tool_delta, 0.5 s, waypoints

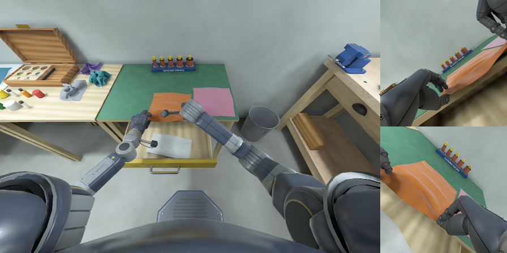R -23 544 421, -1 100 7, -11 -7 99, 0, tips 14 47 123, 23 45 124, 5 53 127, -10 43 56, -22 41 51. L -230 569 424, 4 75 66, -5 66 -75, 15, tips 15 -41 125, 24 -70 125, 6 -71 125, -10 -40 66, -21 -39 60. Base. Head 0 56. Camera 1400, 0 83 56, 100 0 0

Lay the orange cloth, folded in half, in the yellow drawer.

R500500500t504524488i496488494m499484491r500500500l500500500 L501498498496500500489t501489497i500505499m500505499r500500499l500500499 B500500500 E500500
